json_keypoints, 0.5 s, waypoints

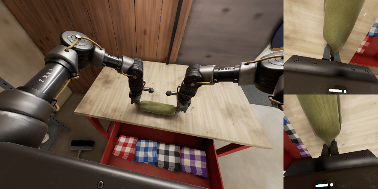R 527 -144 859, -1 0 -100, 100 0 -1, 5. L 527 118 860, -1 0 -100, -100 0 1, 5. Base. Camera 138 14 1457, 62 12 -78, 18 -98 0
{"right": {"points": [527.6, -143.6, 978.7, 514.4, -144.1, 858.9, 539.0, -144.1, 858.7]}, "left": {"points": [528.9, 118.4, 979.7, 514.6, 118.4, 859.9, 540.0, 118.4, 859.5]}, "base": [0.0, 0.0, 0.000]}

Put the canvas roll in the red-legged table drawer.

{"right": {"points": [521.1, -143.8, 982.0, 511.2, -144.2, 862.0, 531.2, -144.2, 862.0]}, "left": {"points": [522.1, 118.8, 982.3, 508.1, 118.8, 862.4, 535.1, 118.9, 862.2]}, "base": [-85.2, 0.1, -0.002]}
